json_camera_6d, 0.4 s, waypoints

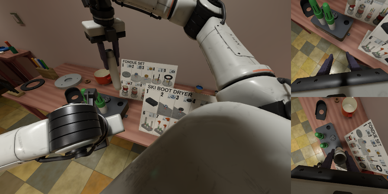R -156 -150 452, -13 58 81, 76 -46 45, 41. L -147 141 389, -16 37 92, 93 -26 26, 54. Base. Head -42 45. Camera 547, 0 -71 -71
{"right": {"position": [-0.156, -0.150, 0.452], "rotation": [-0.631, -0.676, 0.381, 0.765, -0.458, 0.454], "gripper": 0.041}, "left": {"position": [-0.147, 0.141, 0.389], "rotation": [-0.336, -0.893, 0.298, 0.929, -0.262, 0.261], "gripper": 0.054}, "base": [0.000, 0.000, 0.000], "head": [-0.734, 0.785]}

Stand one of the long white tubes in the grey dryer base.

{"right": {"position": [-0.165, -0.079, 0.512], "rotation": [-0.649, -0.665, 0.371, 0.749, -0.472, 0.464], "gripper": 0.027}, "left": {"position": [-0.147, 0.141, 0.389], "rotation": [-0.336, -0.893, 0.298, 0.929, -0.262, 0.262], "gripper": 0.054}, "base": [0.000, 0.000, 0.000], "head": [-0.733, 0.785]}
